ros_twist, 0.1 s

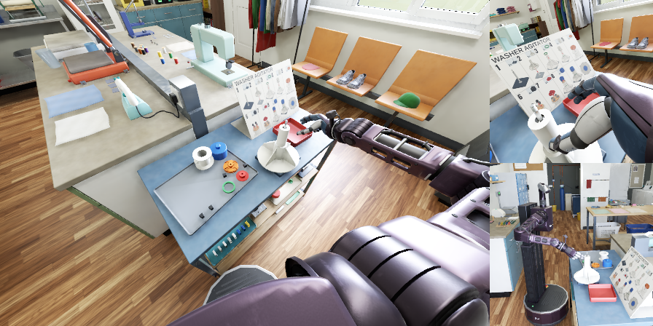R 501 -413 1021, 56 57 -61, 71 -70 0, 63, tips 13 2 105, 20 77 106, 6 77 105, -8 34 55, -18 33 49. Base. Head -22 51. Camera 120 -31 1422, 58 -23 -78, -37 -93 0

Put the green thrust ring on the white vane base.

twist: {linear: {x: 0.000, y: 0.000, z: 0.000}, angular: {x: 0.00, y: 0.00, z: 0.00}}
gripper: {position: 0.062}
thumb: {thumb_x: 0.000, thumb_y: 0.000, thumb_z: 0.000}
index: {index_x: 0.000, index_y: 0.000, index_z: 0.000}
middle: {middle_x: 0.000, middle_y: 0.000, middle_z: 0.000}
ring: {ring_x: 0.000, ring_y: 0.000, ring_z: 0.000}
little: {little_x: 0.000, little_y: 0.000, little_z: 0.000}
cmd_vel: {linear: {x: 0.000, y: 0.000}, angular: {z: 0.00}}
head: {pan: 0.00, tilt: 0.00}
